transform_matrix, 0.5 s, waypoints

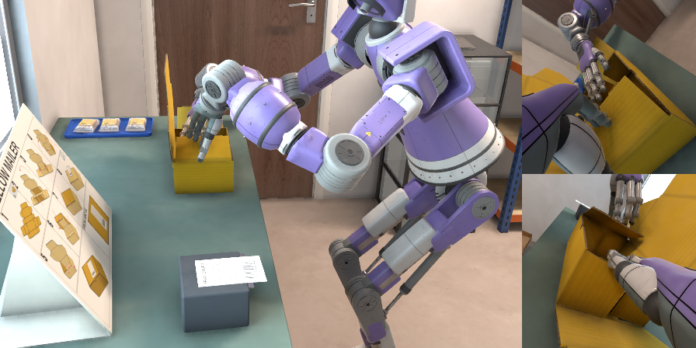R 542 -114 837, 3 35 -94, 34 88 34, 30, tips 55 104 74, 26 143 97, 4 153 102, -18 145 98. L 561 139 942, 32 -1 -95, 3 100 0, 86, tips 15 3 126, 21 -94 128, 4 -103 126, -13 -102 121. Base. Camera 613 1393 1480, -14 -89 -44, -99 14 2
right matrix: -0.940 0.339 0.027 0.542 0.327 0.877 0.353 -0.114 0.096 0.341 -0.935 0.837; gripper: 0.030; thumb: 0.055 0.104 0.074; index: 0.026 0.143 0.097; middle: 0.004 0.153 0.102; ring: -0.018 0.145 0.098
left matrix: -0.946 0.033 0.324 0.561 0.031 0.999 -0.012 0.139 -0.324 -0.001 -0.946 0.942; gripper: 0.086; thumb: 0.015 0.003 0.126; index: 0.021 -0.094 0.128; middle: 0.004 -0.103 0.126; ring: -0.013 -0.102 0.121
base: 0.000 0.000 0.000

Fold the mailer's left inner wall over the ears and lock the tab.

right matrix: -0.937 0.350 -0.002 0.540 0.330 0.886 0.325 -0.116 0.115 0.303 -0.946 0.822; gripper: 0.031; thumb: 0.050 0.103 0.077; index: 0.027 0.143 0.097; ring: -0.021 0.139 0.104
left matrix: -0.941 0.031 0.338 0.564 0.029 1.000 -0.011 0.132 -0.338 -0.001 -0.941 0.933; gripper: 0.092; thumb: 0.015 0.007 0.124; index: 0.021 -0.104 0.125; middle: 0.004 -0.101 0.125; ring: -0.013 -0.101 0.122
